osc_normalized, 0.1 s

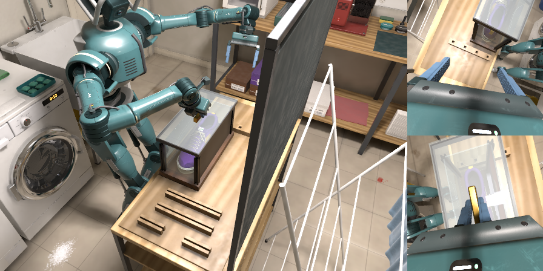R 448 -146 245, 10 50 -86, 98 -19 0, 16. L 539 177 305, -1 -50 -86, -100 0 1, 110. Base. Camera 705 -1061 1028, -18 70 -69, 96 27 2

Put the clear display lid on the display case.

[0.000, 0.000, -0.012, 0.000, 0.000, 0.000, 0.99, 0.000, 0.000, 0.000, 0.000, 0.000, 0.000, -0.99, 0.000, 0.000, 0.000]
